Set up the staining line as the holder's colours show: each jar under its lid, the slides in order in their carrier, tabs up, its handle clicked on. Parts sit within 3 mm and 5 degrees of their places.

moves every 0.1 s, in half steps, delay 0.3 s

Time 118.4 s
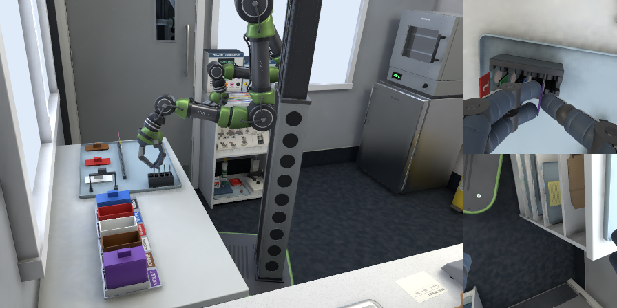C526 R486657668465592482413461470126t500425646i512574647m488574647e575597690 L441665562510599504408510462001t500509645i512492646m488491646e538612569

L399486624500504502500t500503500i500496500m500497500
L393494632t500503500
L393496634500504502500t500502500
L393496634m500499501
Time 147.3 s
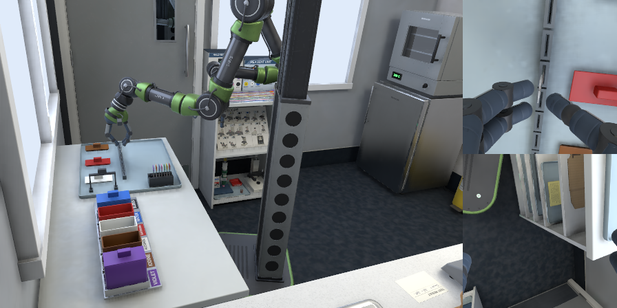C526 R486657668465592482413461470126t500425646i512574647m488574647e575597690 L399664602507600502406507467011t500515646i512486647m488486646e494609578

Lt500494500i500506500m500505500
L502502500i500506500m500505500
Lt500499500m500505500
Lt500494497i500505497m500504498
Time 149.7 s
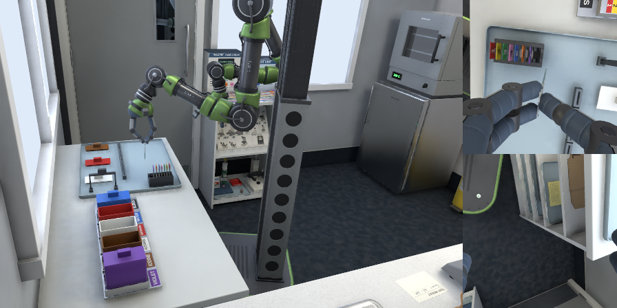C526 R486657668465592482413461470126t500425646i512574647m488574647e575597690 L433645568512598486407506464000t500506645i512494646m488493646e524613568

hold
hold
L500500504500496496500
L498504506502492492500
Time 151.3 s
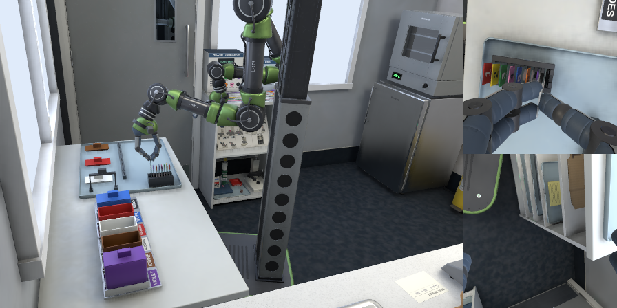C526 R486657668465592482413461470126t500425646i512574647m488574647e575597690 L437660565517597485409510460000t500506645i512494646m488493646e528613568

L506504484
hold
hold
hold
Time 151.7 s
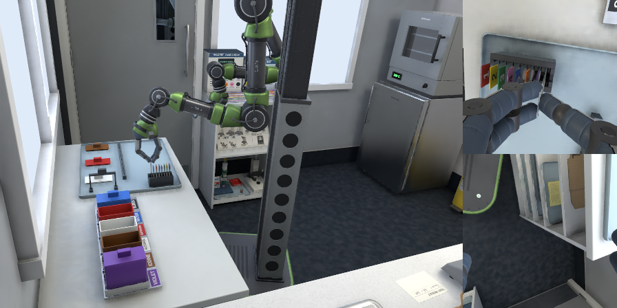C526 R486657668465592482413461470126t500425646i512574647m488574647e575597690 L438661563512599500408512462000t500506645i512494646m488493646e533613569

hold
L502508498502500502500
L502516498
L504520496
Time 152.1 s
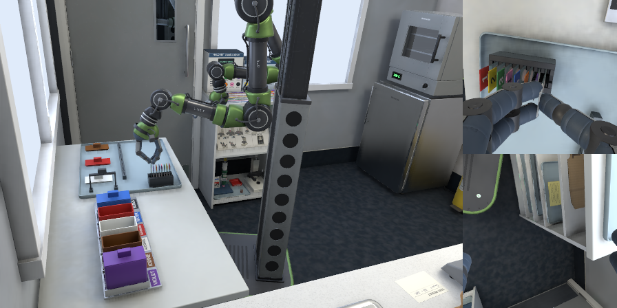C526 R486657668465592482413461470126t500425646i512574647m488574647e575597690 L438661562511599502408511462000t500506645i512494646m488493646e534612569

L502520498502500500500t500490495i500510495m500509496
L502512498502500500500t500497499i500504499m500503499
Lt500501500i500499500m500499500
Lt500502500i500498500m500498500
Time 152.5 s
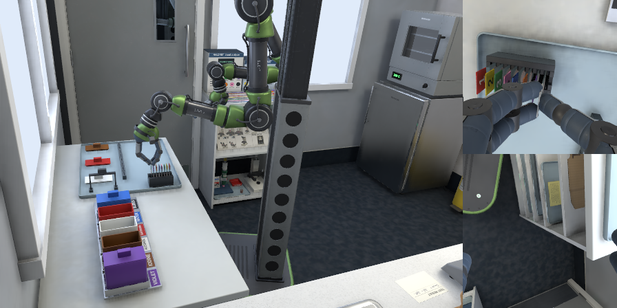C526 R486657668465592482413461470126t500425646i512574647m488574647e575597690 L438663562510599503408511462000t500506645i512494646m488493646e535612569

L502496500t500502500i500497500m500497500
L502476500
L500450500
L500424500t500501500i500498500
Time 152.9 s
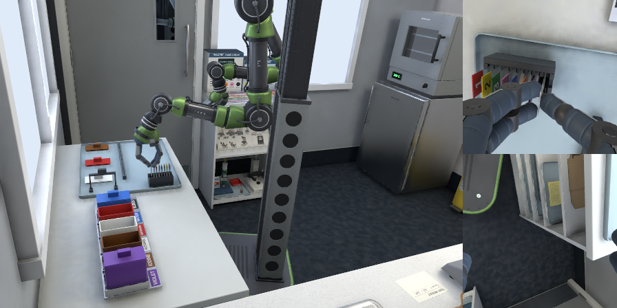C526 R486657668465592482413461470126t500425646i512574647m488574647e575597690 L438665562511599504408511463000t500509645i512492647m488491646e535612569

L500412500t500502500
L502432500
hold
L502486500t500501500
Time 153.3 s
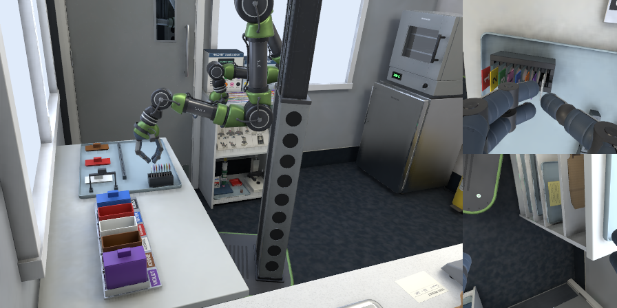C526 R486657668465592482413461470126t500425646i512574647m488574647e575597690 L438656562510599504408511463003t500510645i512490647m488489646e534612569

hold
hold
hold
B501497495
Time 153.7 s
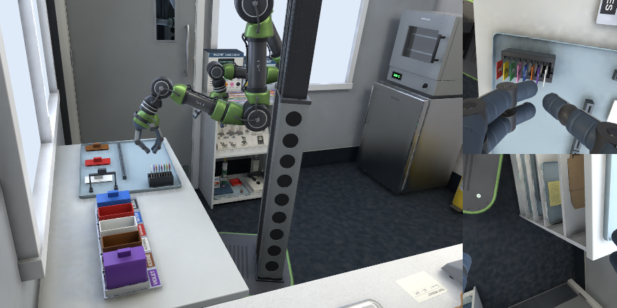C526 R486657668465592482413461470126t500425646i512574647m488574647e575597690 L439650562510599504408511463005t500512645i512489647m488489646e533613569

B505490481
L500498502 B509482463
B511475450
B512472446
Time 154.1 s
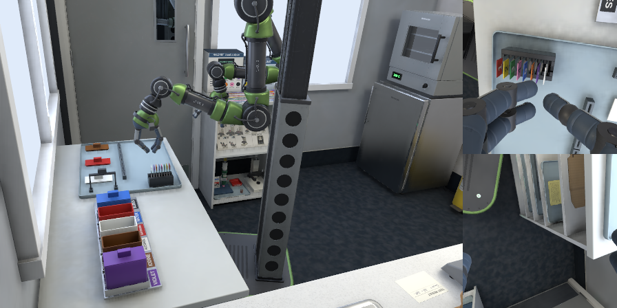C526 R486657669465592483413461471126t500425646i512574647m488574647e575597690 L438650563510599504408511464005t500512645i512489647m488489646e532613570

B511475452
B508483466
B504493484
B504495487
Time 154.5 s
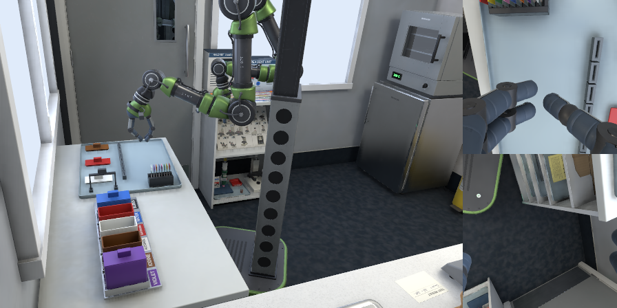C526 R489657688463592488409461484126t500425646i512574647m488574647e580597695 L425650591511599502403511478005t500512645i512489647m488489646e521613581

B508489474
B514481456
B518476447
B518476448
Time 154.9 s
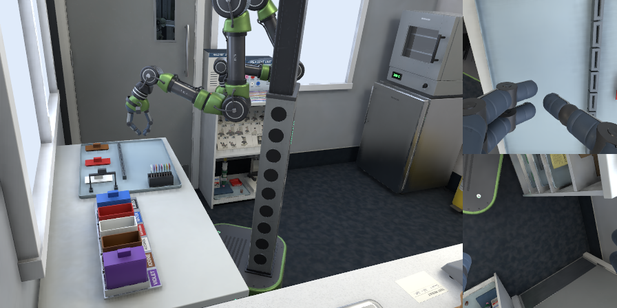C526 R492657696461592492408461491126t500425646i512574647m488574647e583597699 L421650604511599502402511485005t500512645i512489647m488489646e513613591

B514480458
B508489475
hold
hold
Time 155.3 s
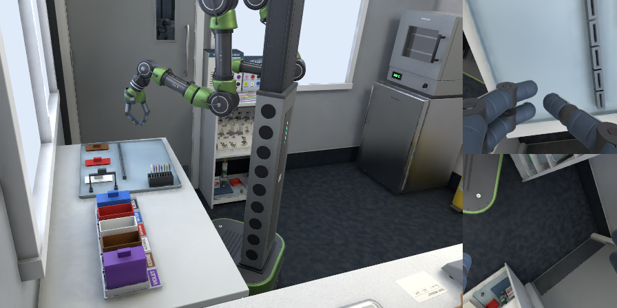C526 R495657714461592496408461504126t500425646i512574647m488574647e585597700 L412650633511599499401511499005t500512645i512489647m488489646e503613602

hold
hold
hold
hold
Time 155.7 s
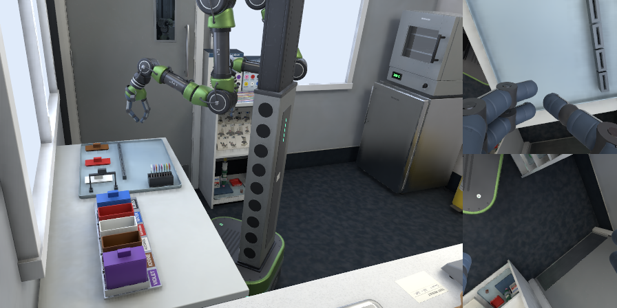C526 R497657715460592498408461506126t500425646i512574647m488574647e587596703 L412650636511599500401511502005t500512645i512489647m488489646e501613607

hold
hold
hold
hold
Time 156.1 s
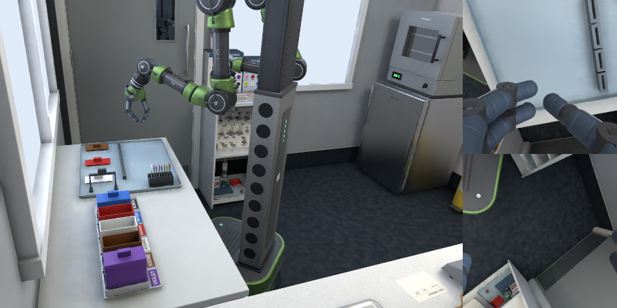C526 R496657716461592497408461507126t500425646i512574647m488574647e587597701 L411650637511599499401511502005t500512645i512489647m488489646e501613607

hold
hold
hold
L497488471498482501500t500509500i500491500m500491500
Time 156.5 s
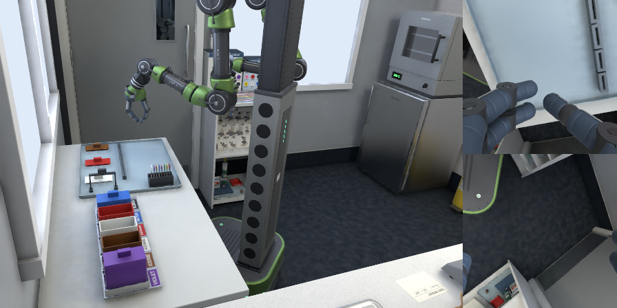C526 R497657716461592498408461507126t500425646i512574647m488574647e587597702 L411650636511599500401511502005t500512645i512489647m488489646e501613607

L492478436496462500500
L485478392493436499500
L479486362490418497500
L476494344490406497500
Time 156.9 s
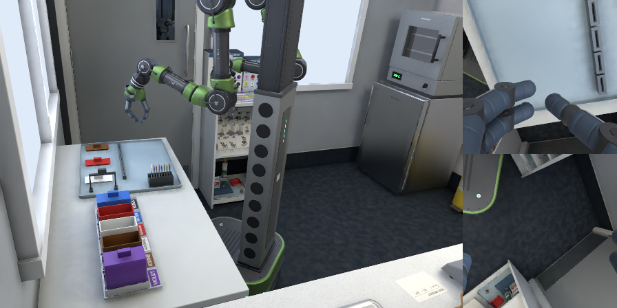C526 R497657716461592497408461507126t500425646i512574647m488574647e587597702 L411648633511599500401511494017t500518645i512483647m488484646e501613607

L474498336490400496500
L475500334489398494500
L474500332488398492500
L474500332490400491500
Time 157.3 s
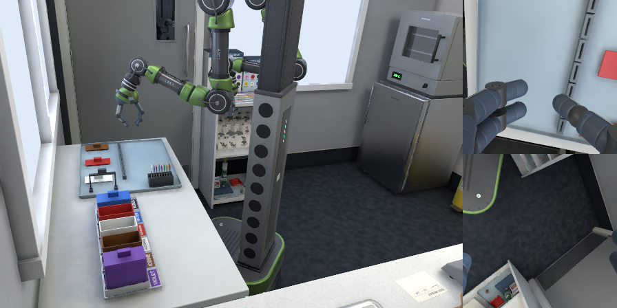C526 R497657716461592497408461507126t500425646i512574647m488574647e587597702 L407647613513599501412512454023t500521645i512480647m488481646e499613609

L476498331492400490500
L475498329494398490500
L475500329494398490500
L476510331496400489500
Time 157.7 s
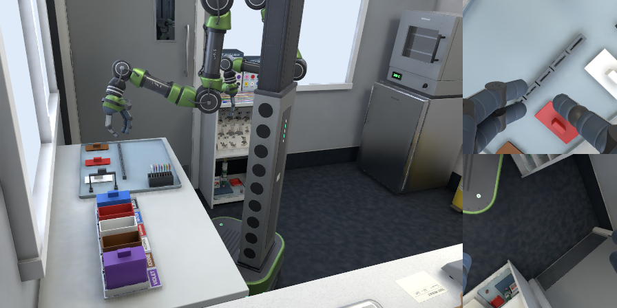C526 R497657716461592497408461507126t500425646i512574647m488574647e587597702 L403647586516599505451512414023t500521645i512480647m488480646e487613611

L478524343497406488500
L486552379498428490500
L492574421498454494500
L497564460
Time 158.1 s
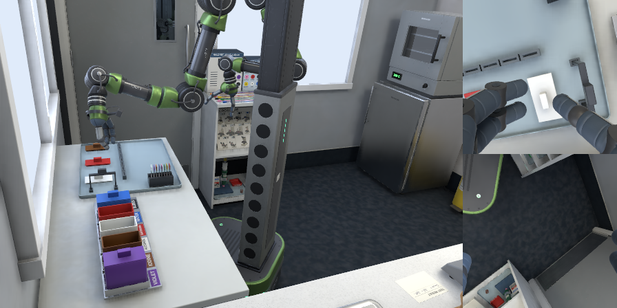C526 R497657716461592497408461507126t500425646i512574647m488574647e587597702 L398649556517598514512512401023t500521645i512480647m488480646e464609600

L500536485498490501500
hold
L503502501
hold
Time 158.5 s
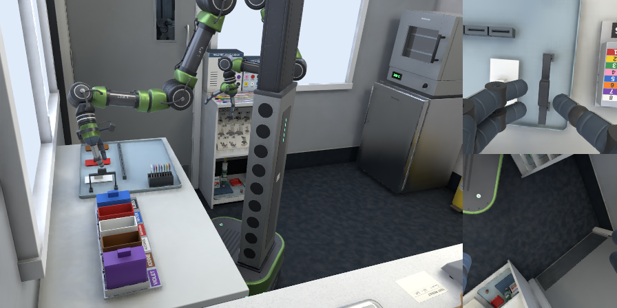C526 R496657716461592498408461507126t500425646i512574647m488574647e587597702 L397659546517597517532511406023t500521645i512480647m488480646e458606594

hold
L503516501
L503532501
L503538501
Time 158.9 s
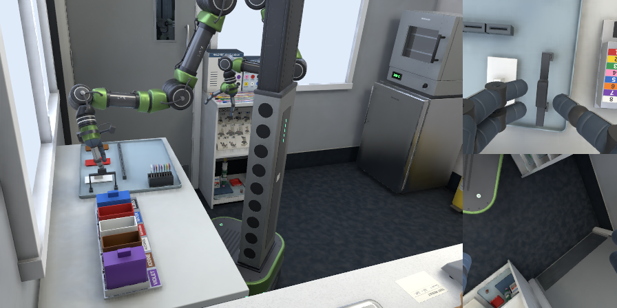C526 R497657716461592497408461507126t500425646i512574647m488574647e587597702 L397659546516597517533511406023t500521645i512480647m488480646e458606594

L501534502t500496500i500505500m500504500
L500524500
L501516502t500496500i500506500m500504500
Lt500496500i500506499m500504500
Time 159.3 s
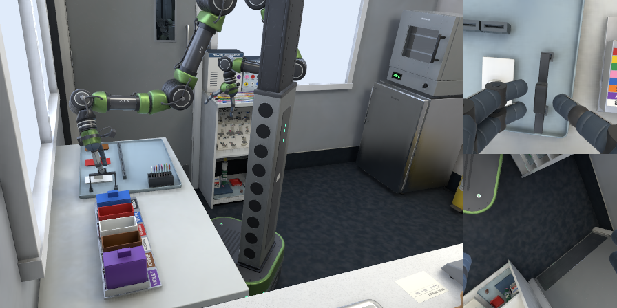C526 R496657716461592497408461507126t500425646i512574647m488574647e587597702 L397664546516597517533511406023t500521645i512480647m488481646e459606594

L503502501t500496500i500506499m500504500
Lt500496500i500505500m500504500
Lt500501500i500499500m500505500
Li500499500
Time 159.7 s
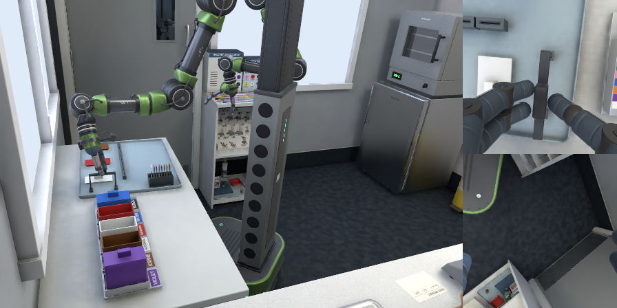C526 R496657716461592497408461507126t500425646i512574647m488574647e587597702 L397667546516597517533511406012t500516645i512487647m488485646e458606594

Lt500493497i500506497m500504498
Lt500476489i500519492m500515493
Lt500465478i500528485m500525486
L503498501t500463474i500531482m500529483
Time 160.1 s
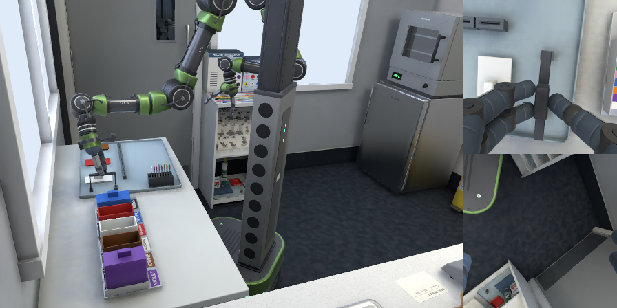C526 R496657716461592497408461507126t500425646i512574647m488574647e587597702 L397667546516597517533511406010t500516645i512488647m488489647e458606594

hold
Lt500466476m500530482
Li500532482
hold
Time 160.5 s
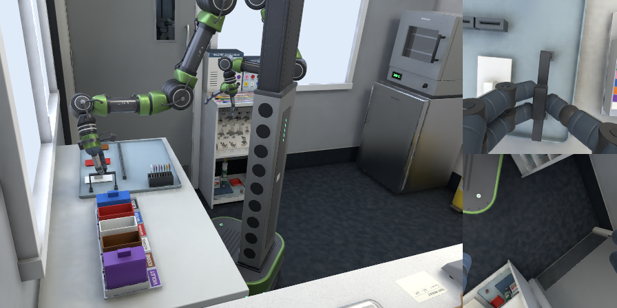C526 R496657716461592497408461507126t500425646i512574647m488574647e587597702 L397667546516597517533511406005t500511644i512489646m488489646e459606594

hold
L503474501
L503448501
L503410501
L503380501
L506358504499500498500
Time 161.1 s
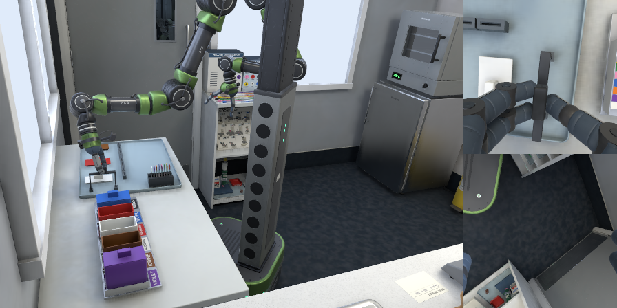C526 R496657716461592497408461507126t500425646i512574647m488574647e587597702 L397665546516597517533511406005t500511644i512489646m488490646e459606594

L516352509497500499500
L552378527487504501500
L590416548477508503500
L623456565472508500500
